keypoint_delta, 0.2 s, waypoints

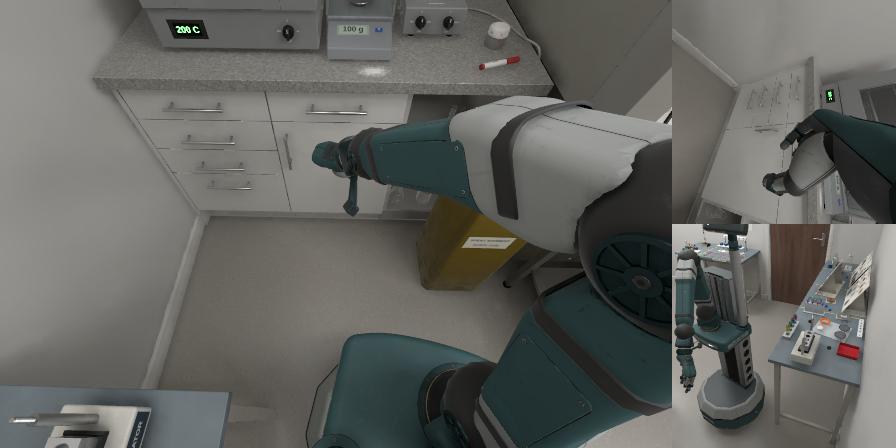R 9 520 464, 27 87 41, -84 0 55, 28, tips 15 17 124, 16 76 125, 6 44 74. Base. Camera 1462, 0 85 53, 100 0 0

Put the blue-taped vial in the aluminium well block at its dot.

R500500500504500498497500503t499500500i500500500m500500500 B465501456
